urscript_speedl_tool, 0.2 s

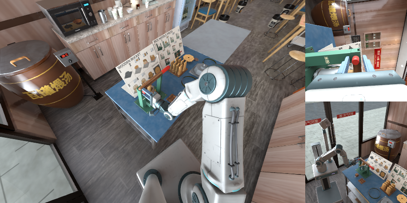R -55 547 407, -74 0 68, 1 -100 1, 40. Base. Head 56 59. Camera 1533, 0 85 52, 100 0 0

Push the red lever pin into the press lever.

speedl(in_tool([0.004, -0.001, -0.030, 0.00, 0.00, 0.00]), a=5)
rq_move(161)
set_base([0.000, 0.000, 0.00])
set_head([0.00, 0.00])
